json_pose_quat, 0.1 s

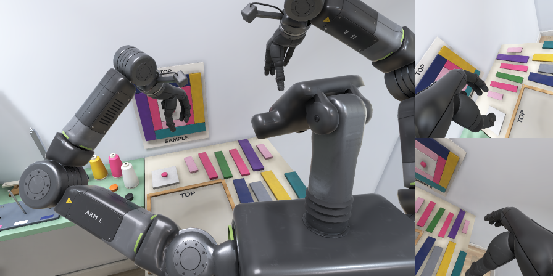R 438 -5 412, 0 0 -100, 100 0 0, 96, tips 15 -12 123, 21 106 124, 4 106 125, -13 107 122, -28 104 102. L 435 265 302, 0 1 -100, -88 48 0, 44, tips 15 -18 124, 24 -77 125, 6 -78 125, -10 -40 65, -21 -39 59. Base. Camera -177 178 640, 84 1 -55, -3 -100 -7
{"right": {"position": [0.438, -0.005, 0.412], "rotation": [0.001, 0.707, 0.707, -0.003], "gripper": 0.096, "thumb": [0.015, -0.012, 0.123], "index": [0.021, 0.106, 0.124], "middle": [0.004, 0.106, 0.125], "ring": [-0.013, 0.107, 0.122], "little": [-0.028, 0.104, 0.102]}, "left": {"position": [0.435, 0.265, 0.302], "rotation": [0.003, -0.512, 0.859, 0.002], "gripper": 0.044, "thumb": [0.015, -0.018, 0.124], "index": [0.024, -0.077, 0.125], "middle": [0.006, -0.078, 0.125], "ring": [-0.010, -0.040, 0.065], "little": [-0.021, -0.039, 0.059]}, "base": [0.000, 0.000, 0.000]}

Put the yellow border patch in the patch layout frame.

{"right": {"position": [0.437, -0.005, 0.413]}, "left": {"position": [0.432, 0.220, 0.264], "rotation": [-0.002, -0.451, 0.893, -0.001], "gripper": 0.049, "thumb": [0.015, -0.014, 0.124], "index": [0.024, -0.080, 0.125], "middle": [0.007, -0.080, 0.125], "ring": [-0.009, -0.040, 0.066], "little": [-0.021, -0.039, 0.060]}}
